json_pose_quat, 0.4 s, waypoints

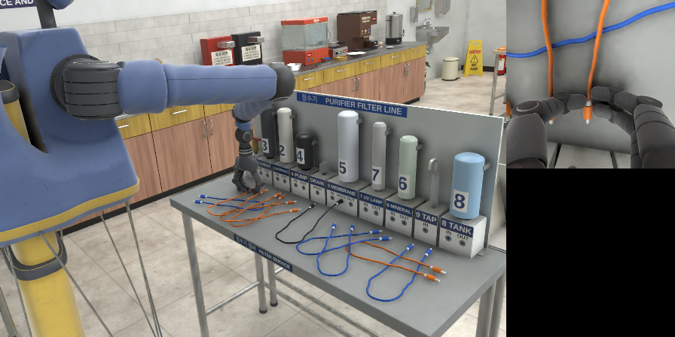R 741 149 1, 0 2 -100, -25 97 2, 7, tips 0 -18 158, 15 9 160, -15 14 159. Camera -225 -1323 788, 52 77 -36, 81 -59 -8
{"arm": {"position": [0.741, 0.149, 0.001], "rotation": [0.001, -0.127, 0.992, 0.009], "gripper": 0.007, "thumb": [0.000, -0.018, 0.158], "index": [0.015, 0.009, 0.160], "middle": [-0.015, 0.014, 0.159]}}

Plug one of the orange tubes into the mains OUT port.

{"arm": {"position": [0.741, 0.148, 0.000], "gripper": 0.006, "index": [0.015, 0.004, 0.161], "middle": [-0.015, 0.015, 0.160]}}
